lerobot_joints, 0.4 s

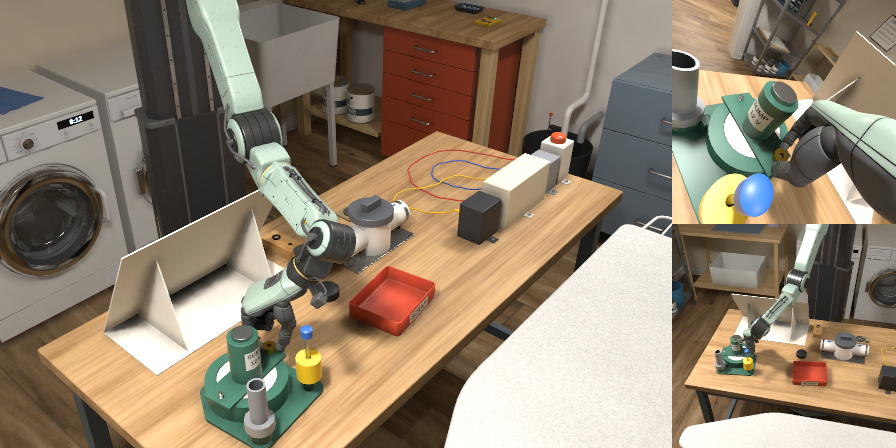R joints 2 32 53 -31 -105 122, 605 -134 923, 1 0 -100, -60 -80 0, 9, tips 19 36 149, 21 76 151, 8 54 84, -14 50 74. Torso joints 831. Base. Camera 1539 -531 1819, -73 43 -53, 51 86 -1
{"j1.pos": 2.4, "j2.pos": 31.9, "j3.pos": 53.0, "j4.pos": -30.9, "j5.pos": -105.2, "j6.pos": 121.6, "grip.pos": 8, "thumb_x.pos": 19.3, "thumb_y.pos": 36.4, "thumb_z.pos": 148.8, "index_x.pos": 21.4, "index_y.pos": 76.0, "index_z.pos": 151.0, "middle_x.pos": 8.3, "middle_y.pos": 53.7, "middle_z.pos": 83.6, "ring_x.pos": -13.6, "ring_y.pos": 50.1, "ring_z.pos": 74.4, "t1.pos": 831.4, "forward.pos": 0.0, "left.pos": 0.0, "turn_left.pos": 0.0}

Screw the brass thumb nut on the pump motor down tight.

{"j1.pos": 2.4, "j2.pos": 31.9, "j3.pos": 53.0, "j4.pos": -30.8, "j5.pos": -105.2, "j6.pos": 121.6, "grip.pos": 15, "thumb_x.pos": 14.1, "thumb_y.pos": 32.2, "thumb_z.pos": 148.8, "index_x.pos": 25.7, "index_y.pos": 79.6, "index_z.pos": 151.1, "middle_x.pos": 8.3, "middle_y.pos": 53.7, "middle_z.pos": 82.9, "ring_x.pos": -13.6, "ring_y.pos": 50.1, "ring_z.pos": 74.5, "t1.pos": 831.4, "forward.pos": 0.0, "left.pos": 0.0, "turn_left.pos": 0.0}
